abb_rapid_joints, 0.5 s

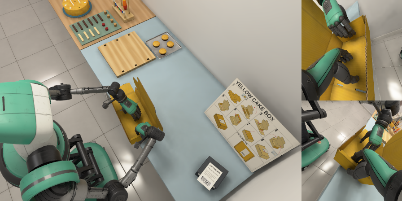R joints 43 21 -27 92 67 -101 -61, 473 -96 806, -5 -7 -100, -17 98 -6, 17, tips 17 35 124, 22 68 126, 4 65 125, -12 61 121, -27 61 108. L joints 31 27 -31 106 52 -76 -26, 475 65 777, 0 0 -100, -44 90 0, 63, tips 15 -8 124, 21 -86 125, 4 -86 125, -13 -87 121, -28 -88 109. Torso joints 209. Base. Camera 330 -482 1965, 22 43 -88, 88 -47 -1
T_ROB_R: MoveAbsJ [42.5,20.8,-26.7,91.6,66.7,-101.4,-61.1], vmax, fine, tool0;
T_ROB_R: g_MoveTo 16.7;
T_ROB_R: Set_thumb [16.7,34.6,123.9];
T_ROB_R: Set_index [22.5,68.0,125.6];
T_ROB_R: Set_middle [4.4,64.6,124.7];
T_ROB_R: Set_ring [-12.2,61.0,120.8];
T_ROB_R: Set_little [-26.9,61.2,108.3];
T_ROB_L: MoveAbsJ [31.2,27.1,-30.6,106.3,52.4,-76.1,-26.2], vmax, fine, tool0;
T_ROB_L: g_MoveTo 63.2;
T_ROB_L: Set_thumb [14.6,-7.9,124.4];
T_ROB_L: Set_index [20.8,-86.1,125.3];
T_ROB_L: Set_middle [3.8,-86.1,124.9];
T_ROB_L: Set_ring [-12.8,-86.6,121.5];
T_ROB_L: Set_little [-27.5,-88.1,109.1];
Set_torso [208.7];
Set_base [0.0,0.0,0.0];

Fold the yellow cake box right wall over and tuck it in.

T_ROB_R: MoveAbsJ [43.0,20.7,-26.7,90.9,66.8,-101.6,-61.3], vmax, fine, tool0;
T_ROB_R: g_MoveTo 36.8;
T_ROB_R: Set_thumb [15.7,22.6,123.9];
T_ROB_R: Set_index [20.4,77.0,124.5];
T_ROB_R: Set_middle [4.4,71.8,124.8];
T_ROB_R: Set_ring [-12.2,70.6,122.0];
T_ROB_R: Set_little [-27.6,72.5,109.2];
T_ROB_L: MoveAbsJ [31.5,26.7,-31.8,104.4,50.9,-76.6,-25.9], vmax, fine, tool0;
T_ROB_L: g_MoveTo 63.9;
T_ROB_L: Set_thumb [16.5,-8.8,124.5];
T_ROB_L: Set_index [19.8,-86.0,125.4];
T_ROB_L: Set_middle [2.8,-88.1,127.9];
T_ROB_L: Set_ring [-12.8,-86.5,121.5];
T_ROB_L: Set_little [-27.7,-88.2,109.1];
Set_torso [207.9];
Set_base [0.0,0.1,0.0];
